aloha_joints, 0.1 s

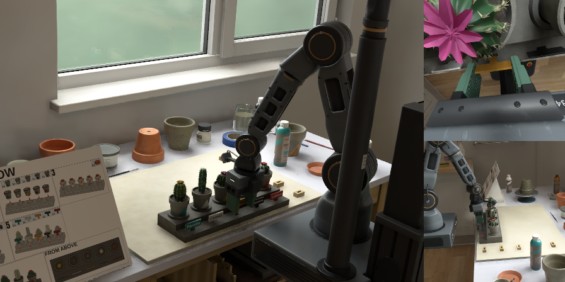R joints -21 11 144 -7 19 26, 328 97 68, 10 0 -100, 2 -100 0, 51. Torso joints 434. Base. Camera -789 1238 846, 69 -63 -35, -65 -75 7
[-0.371, 0.198, 2.522, -0.117, 0.332, 0.461, 0.54, 0.434, 0.000, 0.000, 0.000]

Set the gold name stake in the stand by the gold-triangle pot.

[-0.371, 0.216, 2.521, -0.122, 0.316, 0.468, 0.44, 0.434, 0.000, 0.000, 0.000]
